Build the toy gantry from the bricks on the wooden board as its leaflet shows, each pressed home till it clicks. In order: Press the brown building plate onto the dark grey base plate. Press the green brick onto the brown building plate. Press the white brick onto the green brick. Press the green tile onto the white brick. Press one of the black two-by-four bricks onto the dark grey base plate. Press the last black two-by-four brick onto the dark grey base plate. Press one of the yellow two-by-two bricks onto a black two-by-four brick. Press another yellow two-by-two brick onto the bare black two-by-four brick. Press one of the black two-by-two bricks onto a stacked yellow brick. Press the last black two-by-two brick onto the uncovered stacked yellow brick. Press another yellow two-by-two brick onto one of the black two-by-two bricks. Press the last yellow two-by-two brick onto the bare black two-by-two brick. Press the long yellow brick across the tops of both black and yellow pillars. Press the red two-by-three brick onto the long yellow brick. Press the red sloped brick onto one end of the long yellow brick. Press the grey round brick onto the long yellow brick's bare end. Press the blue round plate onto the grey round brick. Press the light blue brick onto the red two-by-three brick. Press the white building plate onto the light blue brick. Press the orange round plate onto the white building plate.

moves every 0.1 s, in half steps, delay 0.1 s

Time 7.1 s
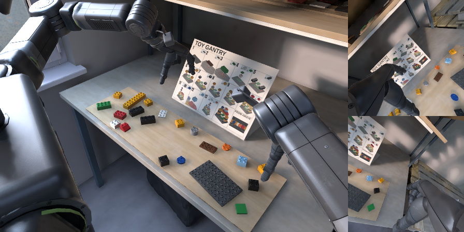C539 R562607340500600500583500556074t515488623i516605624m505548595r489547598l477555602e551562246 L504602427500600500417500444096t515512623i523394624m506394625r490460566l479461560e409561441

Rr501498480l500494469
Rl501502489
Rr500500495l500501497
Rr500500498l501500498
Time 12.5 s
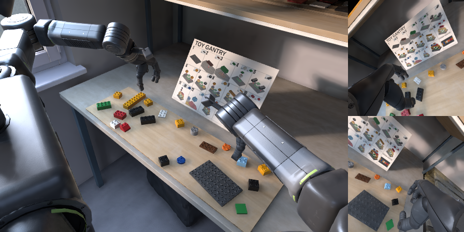C539 R551631371500600500575501566030t516516608i516576607m506544575r490540566l479539559e554571276 L476621445501600499445500417057t515489624i524418626m506416625r490460566l479461560e385572438

R469568584502486499500t501503498i500500501m500499500r500501500l500501500 L420554546501462502500t500490499i500505499m500506499l500500499
R469568584502488499500t500506495i500496499m500499499r500500499l500500499e475542584 L423552547501462502500t500503500i500498500m500500501r500500501l500500501
R470568586502488499500t500498495i499506501m500500501r500500501l500500501e468540587 L423552547501462502500m500499500
R470568588502488499500e462542582 L423552547500462500500
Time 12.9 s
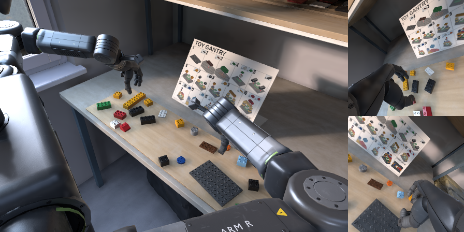C539 R544645389499600500569501573021t516521607i517571607m506543574r490540565l478539559e550580293 L460632455500600500469500405048t515484624i524421625m506420625r490460566l478461559e374575434

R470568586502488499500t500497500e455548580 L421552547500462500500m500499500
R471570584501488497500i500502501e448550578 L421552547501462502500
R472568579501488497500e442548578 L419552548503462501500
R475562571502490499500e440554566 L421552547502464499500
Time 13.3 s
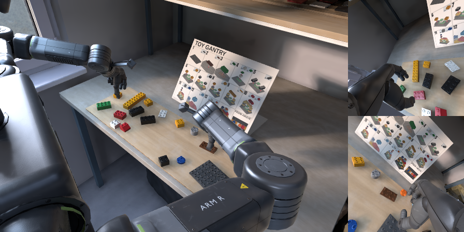C539 R538659407500600500562500579026t516518607i516575607m506544574r490540566l478539559e541589310 L444643465500600499495499400053t515487624i524419625m506419625r490460566l478461560e366577429

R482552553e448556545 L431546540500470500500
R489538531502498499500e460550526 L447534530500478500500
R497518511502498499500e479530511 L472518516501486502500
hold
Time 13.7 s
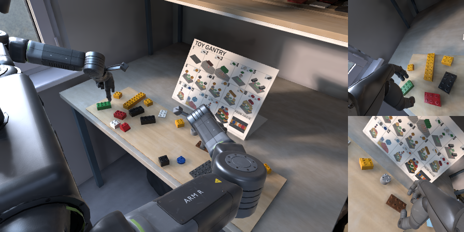C539 R534669417500600500559500581027t516518607i517576608m506544574r490540566l478539559e531599320 L431652474500600500515500401053t515487624i524419625m506419625r490460566l478461560e363577427

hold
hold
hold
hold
